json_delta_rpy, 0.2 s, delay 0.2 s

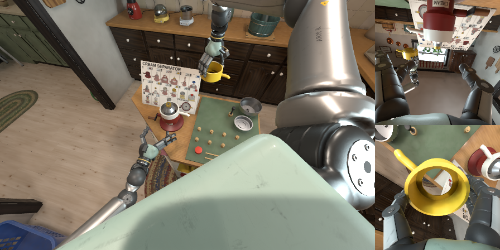R 606 -455 325, 0 0 -100, -5 100 0, 113, tips 0 -67 145, 23 60 147, 0 64 146, -23 60 147. L 475 -50 169, 73 -68 0, 68 73 -1, 93, tips 0 56 145, 23 -99 132, 0 -54 146, -23 -99 133. Base. Head -29 57. Camera 115 -35 740, 47 -26 -84, -48 -88 0

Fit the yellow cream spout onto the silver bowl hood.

{"right": {"position": {"x": 0.1, "y": 45.3, "z": -12.0}, "grip": 0.78}}
